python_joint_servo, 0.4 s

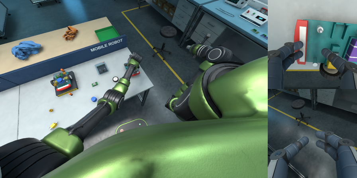R joints 57 16 135 51 -98 89, 446 -589 1191, 58 -58 -57, -71 -71 0, 14, tips 0 -16 146, 12 15 147, -12 14 147. L joints -42 42 56 -27 -69 -133, 611 -199 917, -2 -1 -100, 100 2 -2, 39, tips 0 28 145, 12 -28 147, -12 -27 147. Torso joints 649. Base. Camera 92 -23 1633, 41 -14 -90, -33 -94 0
right.servo_j([1.002, 0.276, 2.350, 0.883, -1.714, 1.556])
right.gripper.move(0.014)
right.move_thumb(0.000, -0.016, 0.146)
right.move_index(0.012, 0.015, 0.147)
right.move_middle(-0.012, 0.014, 0.147)
left.servo_j([-0.735, 0.728, 0.970, -0.479, -1.201, -2.318])
left.gripper.move(0.039)
left.move_thumb(0.000, 0.028, 0.145)
left.move_index(0.012, -0.028, 0.147)
left.move_middle(-0.012, -0.027, 0.147)
torso.move(0.649)
base.move(0.000, 0.000, 0.000)

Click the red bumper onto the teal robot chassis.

right.gripper.move(0.013)
left.servo_j([-0.731, 0.743, 0.934, -0.495, -1.174, -2.308])
left.gripper.move(0.038)
left.move_thumb(0.000, 0.028, 0.146)
